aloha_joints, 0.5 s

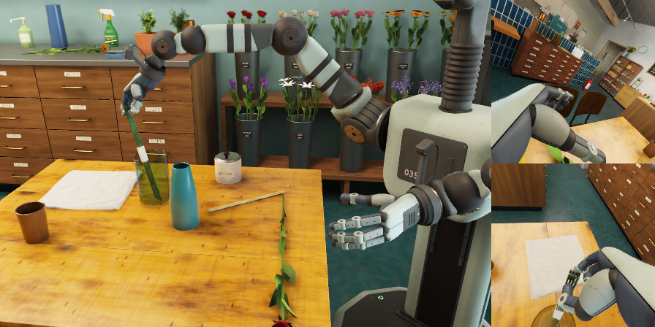R joints 149 23 -31 61 5 -49 58, 558 -574 923, 47 27 -84, 4 -96 -29, 3, tips 14 27 91, 15 47 92, 5 38 53, -8 36 48. L joints 141 40 43 139 10 54 43, 497 48 893, 49 -86 -14, -87 -50 4, 81, tips 13 10 103, 18 -89 104, 3 -89 105, -11 -90 102. Torso joints 460. Camera 986 408 1232, -58 -71 -39, -77 64 -2
[2.465, 0.701, 0.752, 2.423, 0.183, 0.948, 0.754, 1.00, 0.013, 0.010, 0.103, 0.018, -0.089, 0.104, 0.003, -0.089, 0.105, -0.011, -0.090, 0.102, 2.603, 0.401, -0.541, 1.057, 0.085, -0.852, 1.018, 0.04, 0.014, 0.027, 0.091, 0.015, 0.047, 0.092, 0.005, 0.038, 0.053, -0.008, 0.036, 0.048, 0.460]

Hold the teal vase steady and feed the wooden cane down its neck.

[2.464, 0.701, 0.752, 2.423, 0.182, 0.948, 0.754, 1.00, 0.013, 0.010, 0.103, 0.018, -0.089, 0.104, 0.003, -0.089, 0.105, -0.011, -0.090, 0.102, 2.604, 0.400, -0.541, 1.058, 0.085, -0.852, 1.018, 0.26, 0.013, 0.014, 0.092, 0.013, 0.063, 0.092, 0.005, 0.036, 0.059, -0.008, 0.034, 0.053, 0.460]
